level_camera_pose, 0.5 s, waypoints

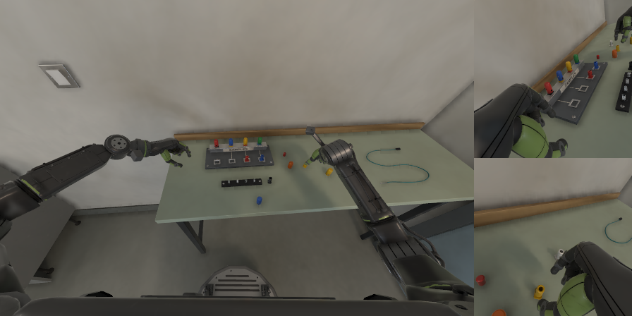R 325 521 452, -21 94 26, 77 0 64, 27, tips 15 17 124, 15 76 126, 6 43 74, -10 40 66, -21 39 60. L -214 485 420, 45 89 0, -58 29 -76, 22, tips 15 -21 124, 15 -73 125, 6 -44 74, -10 -40 66, -21 -39 60. Base. Camera 579, 0 75 66, 100 0 0
R581630363479594526577500564027t500500500i500500500m500500500r500500500l500500500 L446621355545589500442529424022t500500500i500500500m500500500r500500500l500500500 B500500500

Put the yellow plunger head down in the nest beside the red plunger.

R582630364467594510531500595027r500501499 Lr500500499
